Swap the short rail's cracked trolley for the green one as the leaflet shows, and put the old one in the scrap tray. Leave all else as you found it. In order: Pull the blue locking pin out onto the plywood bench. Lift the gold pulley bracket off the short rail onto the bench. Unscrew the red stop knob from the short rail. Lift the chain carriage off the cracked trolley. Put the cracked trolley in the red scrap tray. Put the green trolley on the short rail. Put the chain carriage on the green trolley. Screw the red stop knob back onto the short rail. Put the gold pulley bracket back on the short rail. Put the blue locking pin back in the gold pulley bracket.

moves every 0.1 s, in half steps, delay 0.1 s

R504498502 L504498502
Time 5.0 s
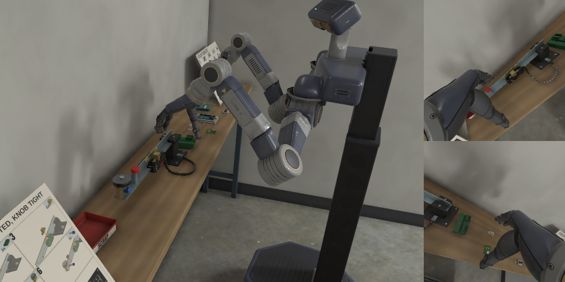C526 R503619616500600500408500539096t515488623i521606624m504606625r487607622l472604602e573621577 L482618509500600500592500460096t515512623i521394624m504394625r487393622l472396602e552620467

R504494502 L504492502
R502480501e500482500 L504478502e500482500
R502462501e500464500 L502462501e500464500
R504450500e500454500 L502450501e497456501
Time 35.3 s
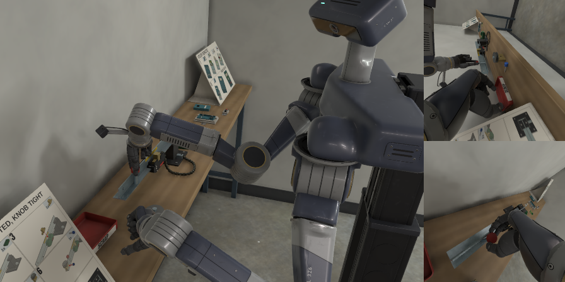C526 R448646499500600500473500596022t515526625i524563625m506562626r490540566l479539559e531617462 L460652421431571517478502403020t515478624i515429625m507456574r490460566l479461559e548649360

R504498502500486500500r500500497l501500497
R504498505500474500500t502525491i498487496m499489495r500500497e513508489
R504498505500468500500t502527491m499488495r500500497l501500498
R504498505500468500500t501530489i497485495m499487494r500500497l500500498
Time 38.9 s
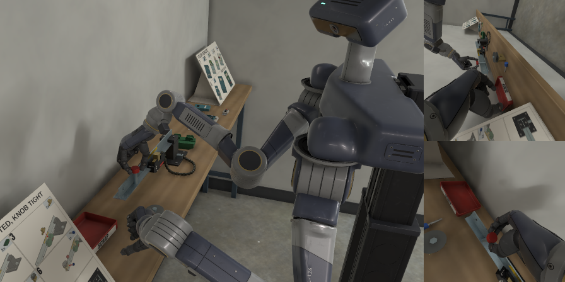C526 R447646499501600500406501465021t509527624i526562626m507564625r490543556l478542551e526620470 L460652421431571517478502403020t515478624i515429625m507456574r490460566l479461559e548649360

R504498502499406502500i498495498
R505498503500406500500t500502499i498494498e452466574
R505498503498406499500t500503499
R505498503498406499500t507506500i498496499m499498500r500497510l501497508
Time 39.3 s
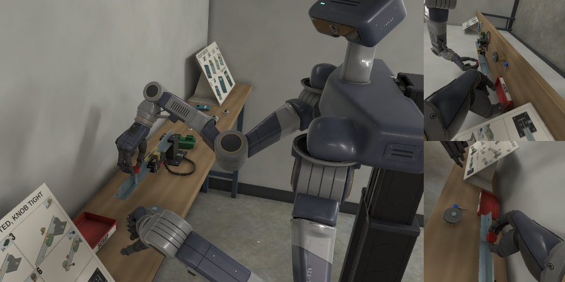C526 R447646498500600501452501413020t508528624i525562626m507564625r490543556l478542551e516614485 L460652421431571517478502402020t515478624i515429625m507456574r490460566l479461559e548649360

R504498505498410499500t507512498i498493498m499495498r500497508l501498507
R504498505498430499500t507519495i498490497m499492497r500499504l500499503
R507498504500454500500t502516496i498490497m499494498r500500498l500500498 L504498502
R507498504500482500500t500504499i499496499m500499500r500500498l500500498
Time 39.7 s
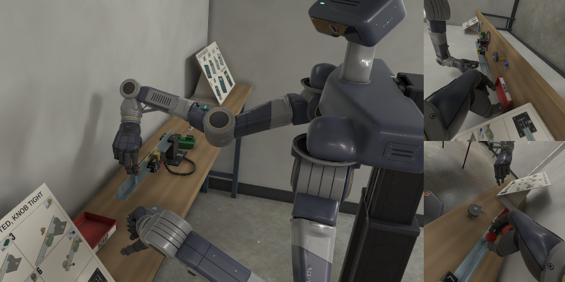C526 R447646498501600500503500400018t513530624i524564626m507562625r490541563l479539557e511607498 L460652421431571517478502403020t515478624i515429625m507456574r490460566l479461559e548649360

R507498504500508500500t499497501i500500499m500502501
R505500503500542500500t500496500i500502500m501503500
R505500503500570500500t500495500i500502500m501504500e522538430
R504500502500588500500t500495500i500504500m500504500
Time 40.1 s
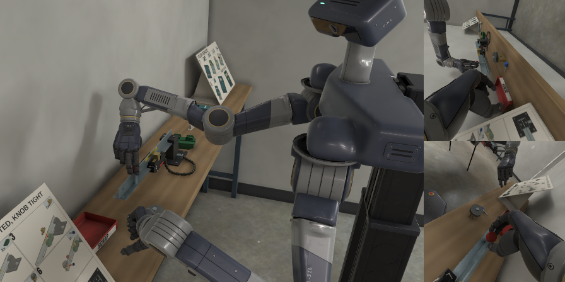C526 R447646499501600500498500400022t511528625i525565626m506564626r490541561l478539555e512608497 L460652421431571517478502403020t515478624i515429625m507456574r490460566l479461559e548649360

R504500500500600500500t502497500i500506499m500505500r500500502l500500502
R504500500500606500500t503499500i499504499
R504500502502608501500t503500500i499501500m500502500r500500502l501499502e554532416
R504500502503610499500r500500502l501500502
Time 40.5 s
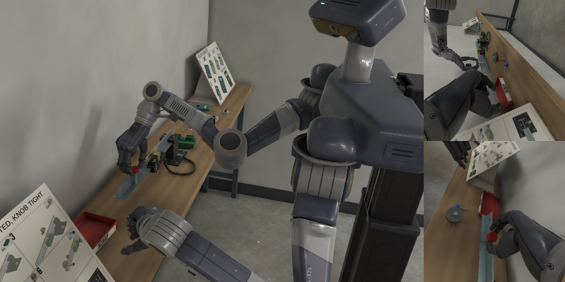C526 R448646499500600499432500427032t513523625i524571625m507570626r490540563l478539557e521618478 L460652421431571517478502403020t515478624i515429625m507456574r490460566l479461559e548649360

R502498501501610498500t501500500i500499500r500500502
R502498501502606501500r500500502e554516445
R502498501502602501500l500500501
R502498501502600501500r500500501
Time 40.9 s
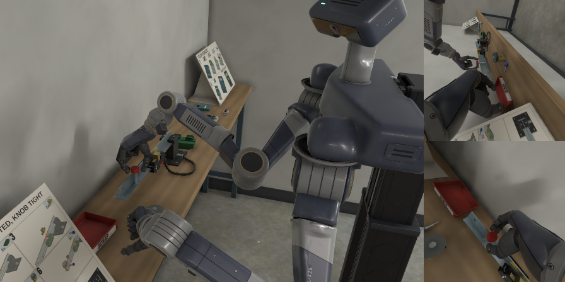C526 R448646499500600499400500500032t514524624i524570625m507570626r490540565l479539559e533623463 L460652421431571517478502403020t515478624i515429625m507456574r490460566l479461559e548649360

R500498500503600499500e515486476
R500498500503600499500t501505500i500496500m500495500
R500498500503602499500i500495500m500494500
R501498503503600499500t500505500i500495500m500494500
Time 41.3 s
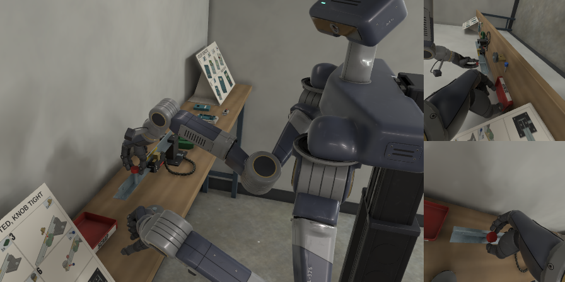C526 R448646499500600499434501575027t515526624i524568625m507568626r490540566l479539559e536620459 L460652421431571517478502403020t515478624i515429625m507456574r490460566l479461559e548649360

R501496503502568501500t500502500i500495500m500495500
R501496503500530500500t501505499i500499500m499498499
R502498501500510500500t502513496i499496498m499495497r500500498l500501498
R504498502500502500500t503520493i499493497m499492496r500500497l501500497
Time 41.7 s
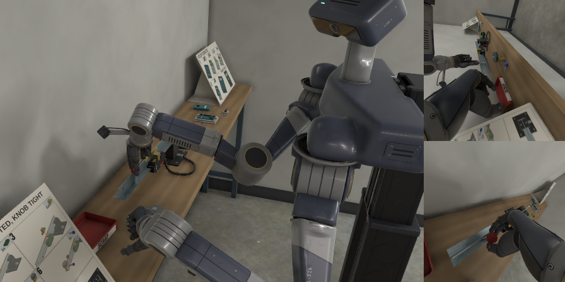C526 R448646499500600500469500595022t514527625i524564626m507564626r490540566l479539559e532617461 L460652421431571517478502403020t515478624i515429625m507456574r490460566l479461559e548649360

R501498503498466499500t503520494l501500497e516508488
R501498503498422499500t502520494i499492498m500492497r500500497l501500498
R503498504500402500500r500500497l500500498
R503498504499400502500l500500498
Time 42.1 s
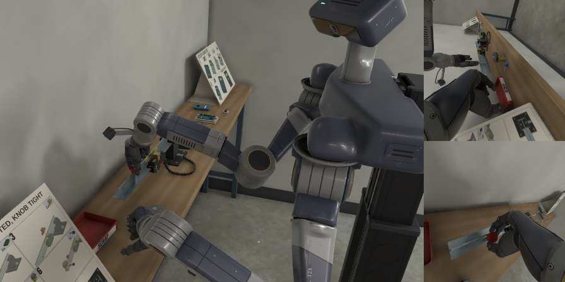C526 R448646498501600499438501578019t515529624i524564625m506563625r490540562l479539556e537621458 L460652421431571517478502403020t515478624i515429625m507456574r490460566l479461559e548649360

R501498503499400502500r500500497l500500498
R501498503499400502500
R502498501500400500500r500501497l500501498
R502498501500396500500
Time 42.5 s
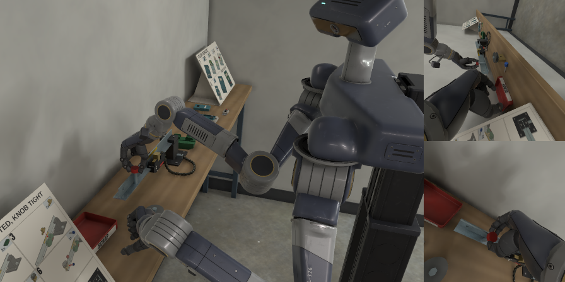C526 R448646499501600500403501525019t515529624i524563625m506563625r490540559l479539554e536622459 L460652421431571517478502403020t515478624i515429625m507456574r490460566l479461559e548649360

R502498501497392501500
R502498501497390501500t500519494i499491497r499501498l500501499e437474571
R502498501497390501500
R502498501498390499500
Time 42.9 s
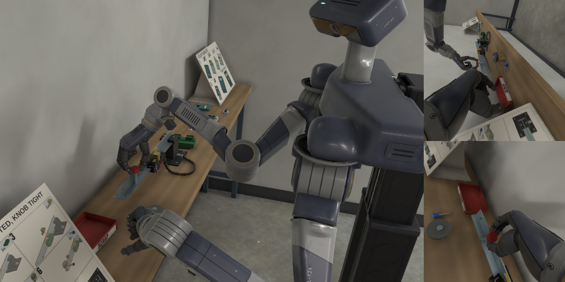C526 R448646499500600501414501448019t515529624i524563625m506563625r490541557l479541552e525619471 L460652421431571517478502403020t515478624i515429625m507456574r490460566l479461559e548649360

R504498502498392499500e447458592
R504496502498400499500
R504496502498410499500
R504496502498432499500
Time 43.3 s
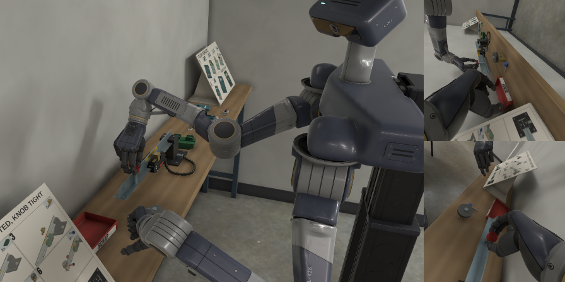C526 R448646499500600501476501403019t515529624i524563625m506563625r490542556l478541551e514611489 L460652421431571517478502403020t515478624i515429625m507456574r490460566l479461559e548649360

R504496502498454499500
R505496503500476500500
hold
hold
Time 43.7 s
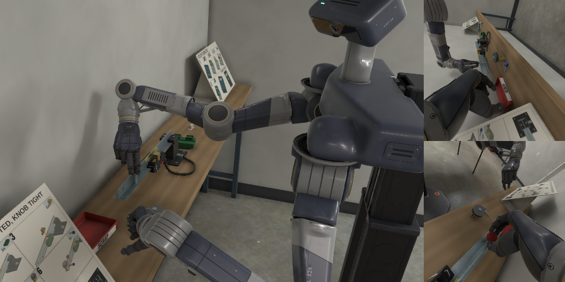C526 R448646499500600500514500401019t515530624i524564625m506563625r490542556l478541551e511605500 L460652421431571517478502403020t515478624i515429625m507456574r490460566l479461559e548649360

R504498502498506499500t499514496i498493498m500494498r500501500
R502498501500516500500t500505499i499498499m500498499
R502498501500542500500t500499500i500501500m500501500r500499500
R502498501500568500500t501498500i500502500m500502500r500499500e519534435
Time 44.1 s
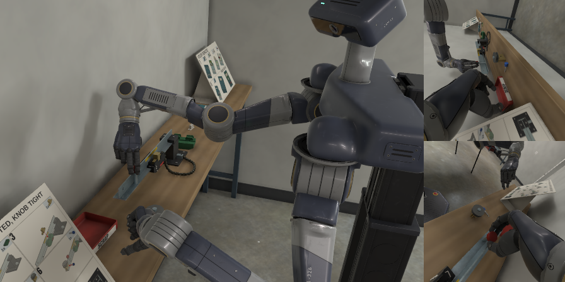C526 R447646499500600500505500400020t515529624i524565625m506564625r490542556l478541551e512608496 L460652421431571517478502403020t515478624i515429625m507456574r490460566l479461559e548649360

R503498499501584498500t501497500i500503500m500503500
R503500499501596498500t501497500i500503500m500504500
R504500500500604500500t500497500e547536412
R504500500500608500500i500501500
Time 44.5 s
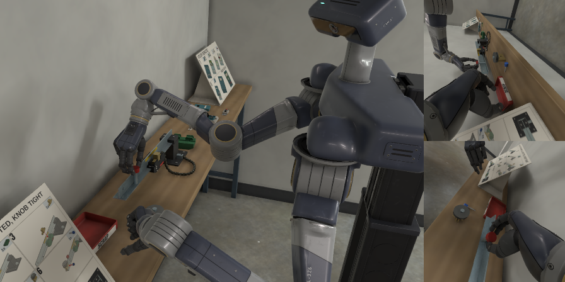C526 R447646499501600500450500413027t515526624i524568625m506567625r490541556l478541551e517614483 L460652421431571517478502403020t515478624i515429625m507456574r490460566l479461559e548649360

R504500502503610499500
R502500501503610499500m500501500r500499504l500499502e560526430
R502498501502608501500i500501500l501498506
R502498501502606501500r500499507
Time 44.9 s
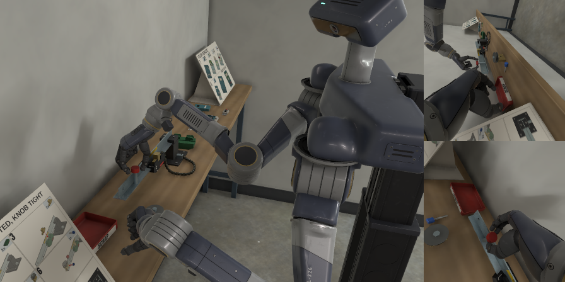C526 R448646499501600499402500478030t515524624i524569625m506569625r490541557l478541552e530621466 L460652421431571517478502403020t515478624i515429625m507456574r490460566l479461559e548649360

R502498501503604499500l500499503e534494462
R500500500503602499500r500500504l500500502
R501498498503600499500t500504500i499497500m500496500r500500503l500500503
R502498501503602499500t500505500i499496500m500495500
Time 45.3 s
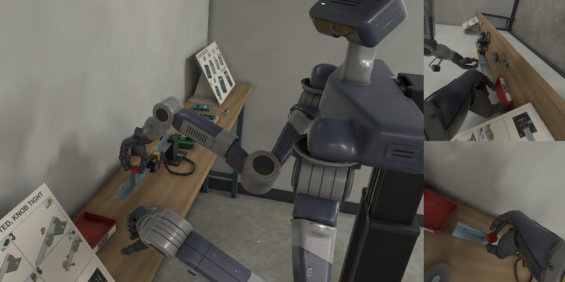C526 R448646499500600499416501554031t515524624i524570625m506569625r490540564l478539557e538621457 L460652421431571517478502403020t515478624i515429625m507456574r490460566l479461559e548649360

R501498503503600499500m500495500e462464520
R501498503502568501500t500501500i500496500m500496500
R501496503502530501500t500499500i500496500m500497500
R504498502500510500500t501502500i500501501m500499500
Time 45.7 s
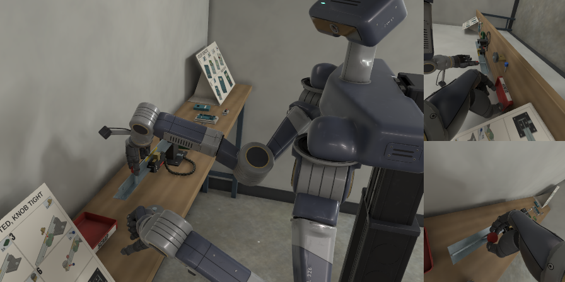C526 R447646499499600500466500594024t514527625i523565625m506565626r490540566l478539560e532616460 L460652421431571517478502403020t515478624i515429625m507456574r490460566l479461559e548649360

Rt501510498i500499500m500497499r500500499l501500499
R503500499498466499500t502518495i499496498m500494497r500500497l501500497
R502500501498422499500t502522493i499492497m499491496
R502500501500402500500t502520494r500500497l501500497
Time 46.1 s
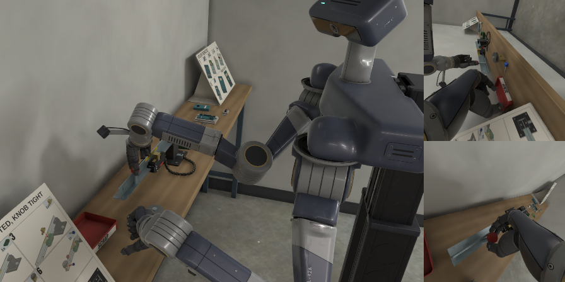C526 R448646498500600499454501589020t515529624i523564625m506564625r490540564l479539558e535619459 L460652421431571517478502403020t515478624i515429625m507456574r490460566l479461559e548649360

R501498503500400500500i499492498m499490496r500500497l501500497
R501498503500400500500m500490496
R501498503499400502500t500519494r500500497l500500498
R501498503499398502500t500520494r500500497l500500498
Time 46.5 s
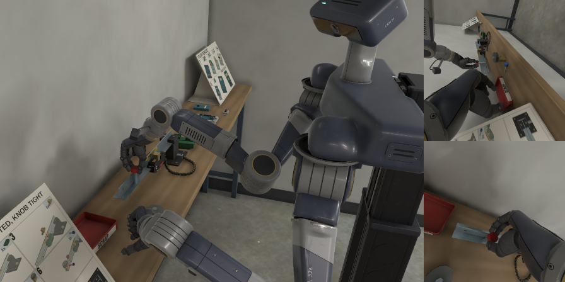C526 R448646498501600499409501542019t516529624i523563625m505563625r490540561l479539555e537621458 L460652421431571517478502403020t515478624i515429625m507456574r490460566l479461559e548649360

R501498503499396502500
R501498503499392502500t499520494i499493498r500501498l500501498e442480558
R501498503500390500500
R499498502500390500500
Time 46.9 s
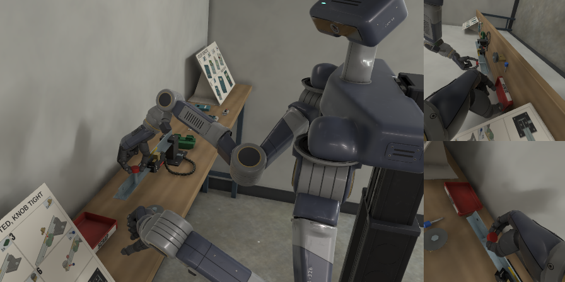C526 R448646498500600500410500457019t517529624i523563625m506562625r490540558l479540553e525618471 L460652421431571517478502403020t515478624i515429625m507456574r490460566l479461559e548649360

R499498502498390499500t498521493r500501499l500501499e441462589
R501498503497394501500
R501498503497402501500
R501498503498410499500t496520493m500492497r499501499l500501499
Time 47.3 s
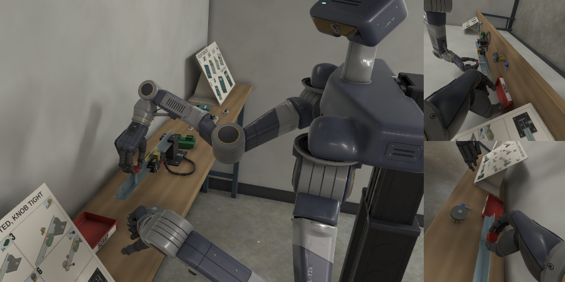C526 R448646498500600500459500409019t517529624i523563625m506562625r490541557l478541552e516612484 L460651421431571517478502403020t515478624i515429625m507456574r490460566l479461559e548649360

R501498503498430499500
R501498503500454500500
R502498501500476500500r500502499
hold
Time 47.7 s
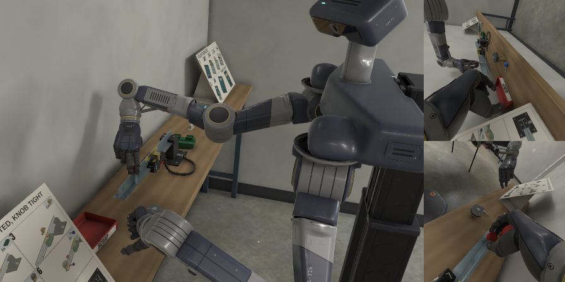C526 R448646499500600500510500401019t517530624i524564625m506563625r490542556l478542551e511605500 L460652421431571517478502403020t515478624i515429625m507456574r490460566l479461559e548649360

hold
R502500501500500500500
Rt495519494
hold
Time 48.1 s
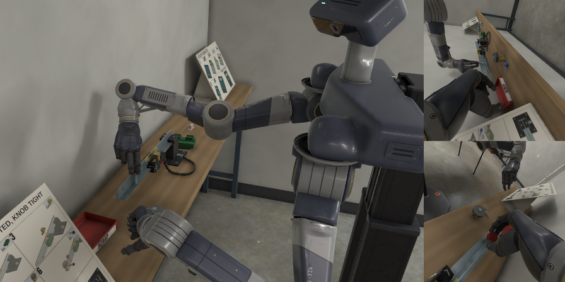C526 R448646499500600499514499401019t517530624i524564625m506563625r490543556l478542551e511604501 L460651421431571517478502403020t515478624i515429625m507456574r490460566l479461559e548649360

hold
R502498501503506499500t495516495i499493498m500492497
R502498501503516499500t498507498i500497499m500497499
R500498500501542498500t501499500i500501500m500500499
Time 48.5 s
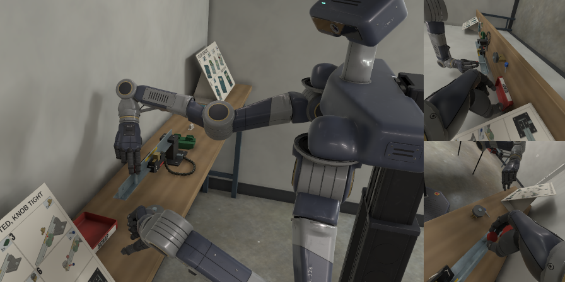C526 R448646499500600499512499401019t516530624i524564625m506563625r490543556l478542551e511605500 L460651421431571517478502403020t515478624i515429625m507456574r490460566l479461559e548649360

R500498500501568498500t501498500i500502500m500501500
R504500500501584498500t501497500i499503500m500503500
R506500501501598498500t501497500i499503500m500505501e539540414
R506500501501606498500t501497500m500504500
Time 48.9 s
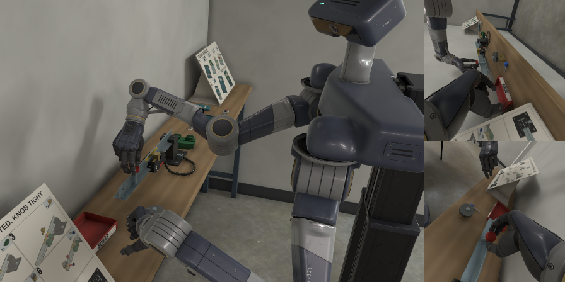C526 R447646499500600499468499405024t516526624i524566625m506565625r490543556l478542551e515613488 L460652421431571517478502402020t515478624i515429625m507456574r490460566l479461559e548649360

R506500501501608498500
R504500502501610498500t500499500m500502500e558528422
R504500502501610498500t499500500i500501500r500499502l500499501
R504500502501608498500r500498506l501498505e557516440
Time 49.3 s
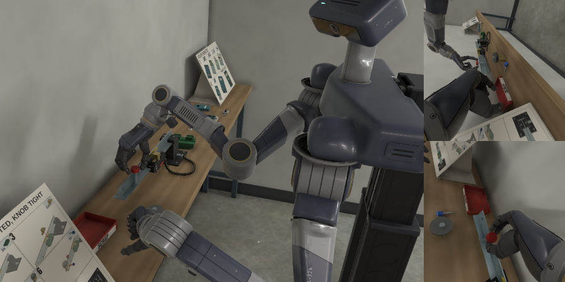C526 R447646499500600499409500458030t516524624i523569625m506569625r490543556l478542551e527620470 L460652421431571517478502403020t515478624i515429625m507456574r490460566l479461559e548649360

R502500501503606499500r500498504l500498504
R502498501503602499500r500498506l501499506e535500464
R502498501503600499500r500499505e519488474
R500498500503600499500t499503500i500497500m500496500r500499505l501499504
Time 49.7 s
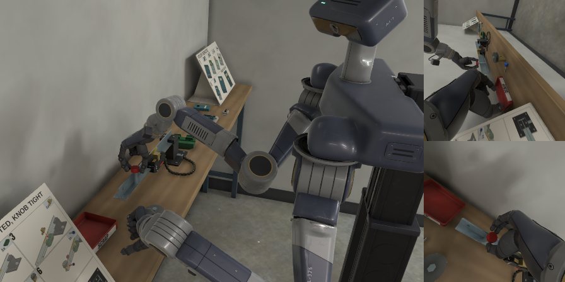C526 R448646499500600499406501535031t516524624i523570625m506570626r490541561l478540555e537622459 L460652421431571517478502403020t515478624i515429625m507456574r490460566l479461559e548649360

R501498498503602499500t499505500i500495500m500495500
R502498501503602499500t500505500i500495500m500494500
R503496504502572501500t500505500i500495500m500495500
R503498504502534501500t500502499i500499499m500498499
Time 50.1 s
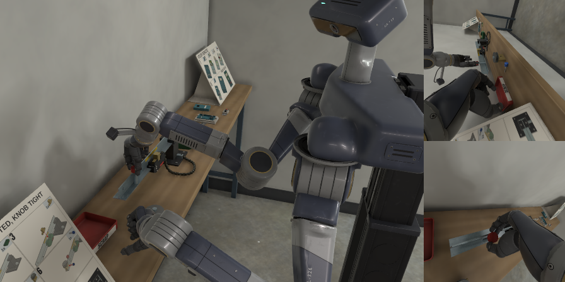C526 R448646498500600499456501590023t515527624i523565625m506566626r490540566l479539559e534618460 L460652421431571517478502403020t515478624i515429625m507456574r490460566l479461559e548649360

R503498504500512500500t501510498i500497499m500496498r500501499l500501499
Rt503518495i499494498m500493497r500500497l500500497
R502498501500468500500t503521494i499492498m500492497l501500497e514506487
R502500501500426500500r500500497l501501497
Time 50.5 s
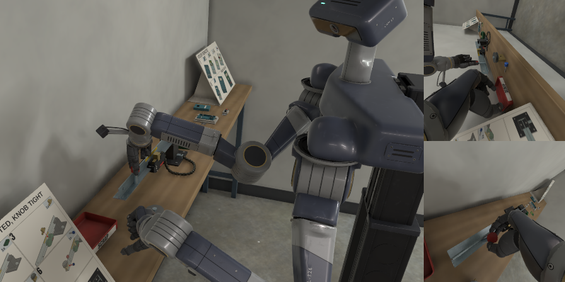C526 R448646498500600500468500595020t514528624i523563625m506563625r490540564l479539558e533617460 L460652421431571517478502403020t515478624i515429625m507456574r490460566l479461559e548649360

R503500504500404500500t503521493i499491497m499491496r500500497l501501497
R501498503500400500500r500500497
R501498503500400500500r500500497l500500498
R501498503499400502500
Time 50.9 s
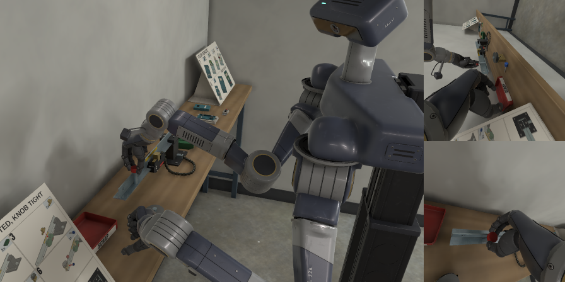C526 R448646498500600499420501560019t516529624i524563625m506563625r490540561l479540555e537621458 L460652421431571517478502403020t515478624i515429625m507456574r490460566l479461559e548649360

R501498503499400502500t501520493m500492497r500501497l500500498
R501498503500396500500
R501498503500392500500
R501498503497390501500t499520494r499501499l500501499
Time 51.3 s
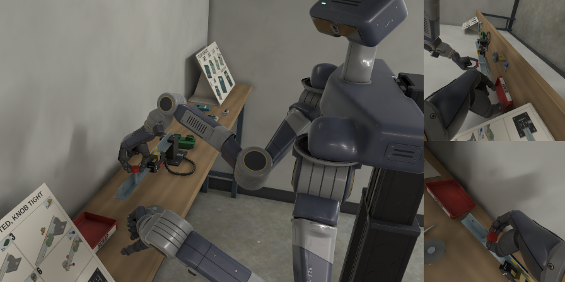C526 R448646499501600500401501488019t517529624i524563625m505562625r490541558l479540552e532620463 L460652421431571517478502403020t515478624i515429625m507456574r490460566l479461559e548649360

R501498503497390501500e437468580
R501498503498390499500
R501498503498394499500t498521493r500501499l500501499
R501498503498400499500
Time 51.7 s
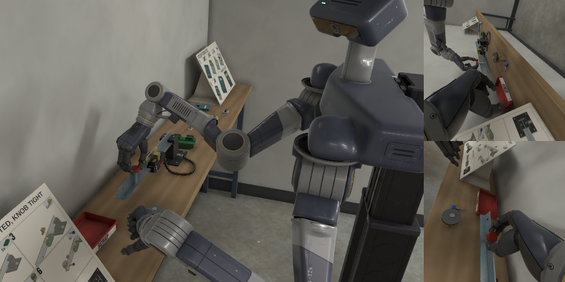C526 R448646499500600501441501419019t517529624i524563625m505562625r490541557l478541552e519615479 L460651421431571517478502403020t515478624i515429625m507456574r490460566l479461559e548649360

R501496503498408499500
R501498503498428499500
R503498504498452499500t497520493r500501500
R504496502500476500500
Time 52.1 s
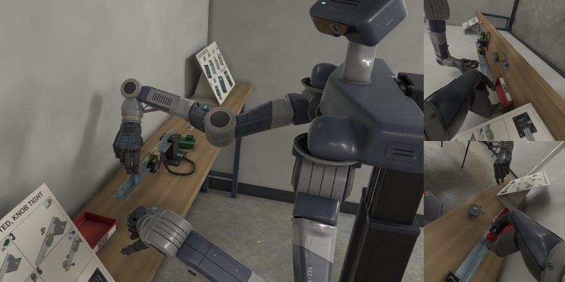C526 R447646499501600500503500400018t517529624i524564625m505562625r490542556l478542551e511607498 L460652421431571517478502403020t515478624i515429625m507456574r490460566l479461559e548649360

R504498502500492500500
hold
Rt496519493m501493497
R504500502500500500500
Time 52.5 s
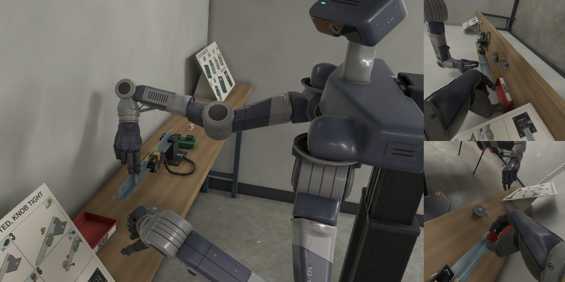C526 R448646499500600500514500401018t517530624i524564625m505562625r490543556l478542551e511604501 L460652421431571517478502403020t515478624i515429625m507456574r490460566l479461559e548649360

hold
R502498501
hold
Rt498517495i498491498
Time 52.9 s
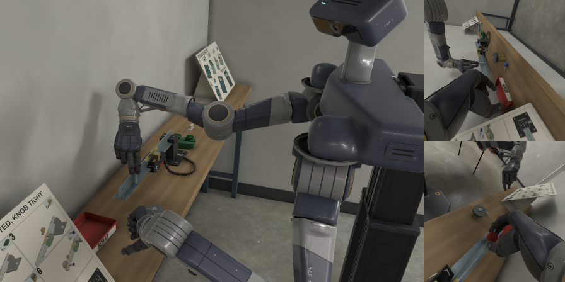C526 R448646499500600500514500401019t515530624i524564625m507564625r490543556l478542551e511605501 L460652421431571517478502403020t515478624i515429625m507456574r490460566l479461559e548649360

R502498501501504498500t499508498i499496499m500496499
R502498501501512498500t500499500i500501500m500501500
R502498501501534498500t500498500i500502500m500502500
R504498502501560498500t500497500i500503500m500503500
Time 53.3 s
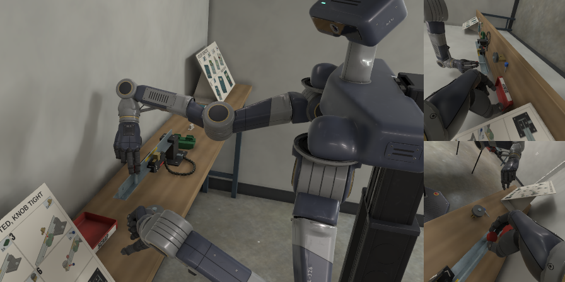C526 R448646499500600500510500401021t515529624i524564625m507564625r490543556l478542551e511605500 L460652421431571517478502403020t515478624i515429625m507456574r490460566l479461559e548649360

R506500501501578498500t500497500i500503500m500504500
R504500500500594500500t500497500e538544416
R504498502502604501500r500500501l500500501
R505498503501608498500m500501500e552534415
